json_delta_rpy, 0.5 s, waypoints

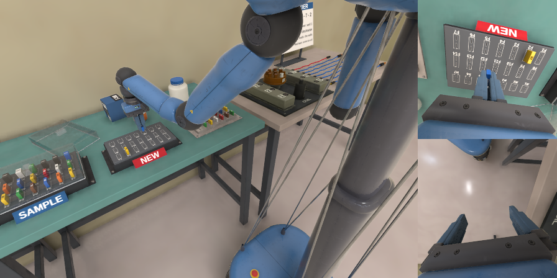R 211 -554 48, 0 0 -100, 97 24 0, 94. L 605 390 111, 0 0 -100, 0 100 0, 8. Base. Camera -234 568 614, 68 -42 -60, -56 -82 -6

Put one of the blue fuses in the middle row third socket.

{"left": {"position": {"x": 0.1, "y": 59.7, "z": -16.2}, "rotation": {"roll": 0.3, "pitch": -0.2, "yaw": 0.0}, "grip": 0.00}, "base": {"forward": 0.0, "left": 0.1, "turn_left": 0.0}}
